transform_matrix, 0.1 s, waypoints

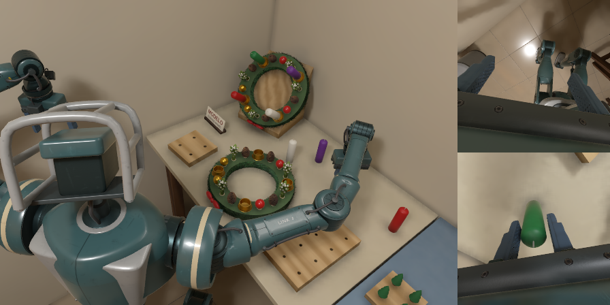R 485 -591 872, -1 0 -100, -18 98 0, 40. L 302 286 1083, 0 0 -100, 0 -100 0, 110. Base. Camera -351 -334 1716, 72 12 -68, 19 -98 2
right matrix: -0.984 -0.180 -0.009 0.485 -0.180 0.984 0.000 -0.591 0.009 0.001 -1.000 0.872; gripper: 0.040
left matrix: 1.000 -0.001 0.000 0.302 -0.001 -1.000 0.000 0.286 0.000 0.000 -1.000 1.083; gripper: 0.110
base: 0.000 0.000 0.000

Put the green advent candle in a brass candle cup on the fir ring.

right matrix: -0.983 -0.182 -0.006 0.485 -0.182 0.983 -0.015 -0.592 0.008 -0.014 -1.000 0.873; gripper: 0.027
left matrix: 1.000 -0.001 0.000 0.302 -0.001 -1.000 0.000 0.286 0.000 0.000 -1.000 1.084
